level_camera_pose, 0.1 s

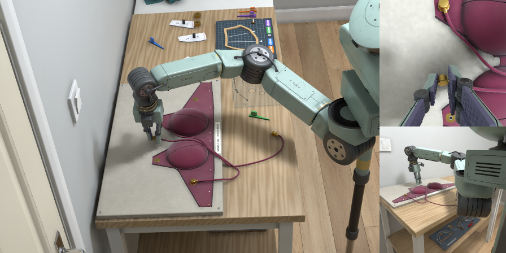R -216 1310 1496, 2 98 19, 100 0 -10, 15. Base. Camera 1366, -5 65 76, 100 8 0
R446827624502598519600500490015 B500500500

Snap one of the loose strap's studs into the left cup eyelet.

R446825620498600509596500526013
